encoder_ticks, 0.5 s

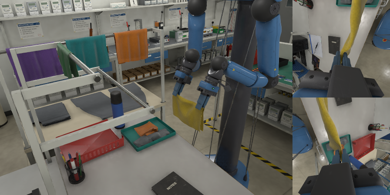R joints -45 -9 131 -20 -100 -53, 376 -24 318, 47 0 -88, 88 1 47, 10. L joints -16 -21 141 -7 -92 -76, 374 163 319, 47 0 -88, -88 -1 -47, 10. Torso joints 841. Base. Camera 1033 823 834, -43 -78 -45, -86 50 -5
1536,1947,3533,1824,906,1446,10,1868,1805,3648,1963,998,1188,10,841,0,0,2048

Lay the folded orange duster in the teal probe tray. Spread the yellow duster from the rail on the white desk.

1506,1929,3500,1846,908,1493,6,1890,1765,3624,1985,1018,1176,6,841,0,0,2048
